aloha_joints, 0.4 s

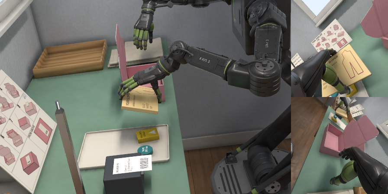R joints 55 60 -45 103 96 -70 -38, 476 -236 915, 11 3 -99, 34 94 7, 83, tips 15 -2 125, 21 96 126, 4 95 125, -13 96 122, -27 96 106. L joints 44 72 -44 122 39 -61 51, 506 314 918, 28 1 -96, -96 2 -28, 96, tips 15 17 120, 21 -116 116, 4 -117 117, -12 -117 115, -29 -114 95. Torso joints 354. Base. Camera 416 1632 1598, 5 -89 -46, -99 1 -14
[0.760, 1.252, -0.767, 2.134, 0.687, -1.060, 0.894, 1.00, 0.015, 0.017, 0.120, 0.021, -0.116, 0.116, 0.004, -0.117, 0.117, -0.012, -0.117, 0.115, -0.029, -0.114, 0.095, 0.954, 1.052, -0.784, 1.800, 1.679, -1.225, -0.665, 0.86, 0.015, -0.002, 0.125, 0.021, 0.096, 0.126, 0.004, 0.095, 0.125, -0.013, 0.096, 0.122, -0.027, 0.096, 0.106, 0.354, 0.000, 0.000, 0.000]

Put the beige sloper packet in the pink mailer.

[0.805, 1.036, -0.860, 2.342, 0.412, -1.384, 1.108, 1.00, 0.014, -0.010, 0.126, 0.021, -0.096, 0.122, 0.004, -0.108, 0.119, -0.012, -0.110, 0.118, -0.029, -0.114, 0.095, 0.956, 1.051, -0.784, 1.799, 1.679, -1.226, -0.664, 0.86, 0.015, -0.003, 0.125, 0.021, 0.096, 0.126, 0.004, 0.094, 0.125, -0.013, 0.096, 0.122, -0.027, 0.096, 0.106, 0.354, 0.000, 0.000, 0.000]
